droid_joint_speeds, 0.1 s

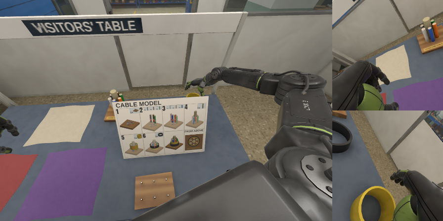R joints 81 62 -102 72 102 -34 -16, 570 -418 901, -1 -1 -100, 94 33 -1, 96, tips 15 -24 117, 21 116 118, 4 117 119, -12 118 115, -28 114 95. L joints 74 83 -54 130 75 -82 47, 401 320 1121, -1 0 -100, -100 -1 1, 25, tips 15 -19 124, 15 -74 126, 7 -43 74, -10 -41 66, -21 -39 60. Torso joints 473. Base. Head -22 50. Camera 94 -29 1437, 60 -24 -77, -37 -93 0

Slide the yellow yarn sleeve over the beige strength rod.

[-0.06, -0.02, 0.01, -0.04, 0.02, 0.04, -0.04, 0.00, 0.000, -0.011, 0.003, 0.010, 0.024, -0.009, 0.000, 0.012, -0.003, 0.000, 0.000, 0.000, 0.000, 0.000, 0.000, 0.00, 0.00, 0.00, 0.00, 0.00, 0.00, 0.00, 0.74, 0.000, 0.000, 0.000, 0.000, 0.000, 0.000, 0.000, 0.000, 0.000, 0.000, 0.000, 0.000, 0.000, 0.000, 0.000, 0.000, 0.000, 0.000, 0.00, 0.00, 0.00]
